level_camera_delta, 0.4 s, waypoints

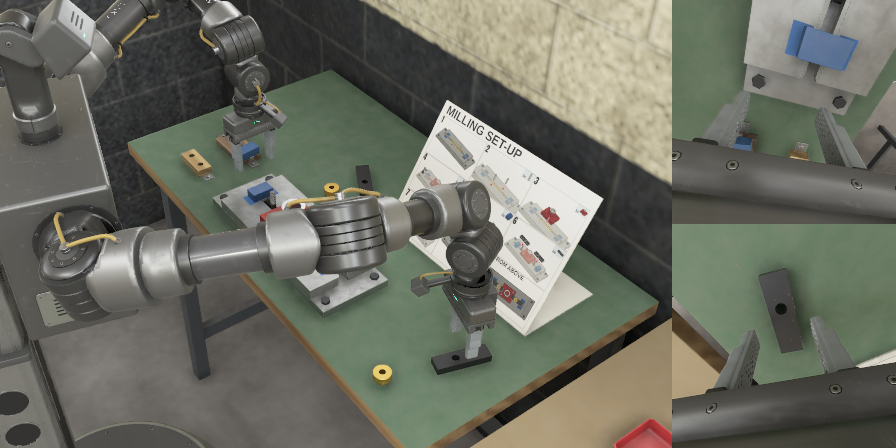R 206 1101 1019, 0 100 1, -30 -1 95, 54. L -191 1072 1522, 0 100 0, -80 0 -61, 68. Base. Camera 1163, -1 64 77, 100 1 0

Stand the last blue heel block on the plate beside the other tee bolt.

R500500500 L470512626500492500500 B500500500
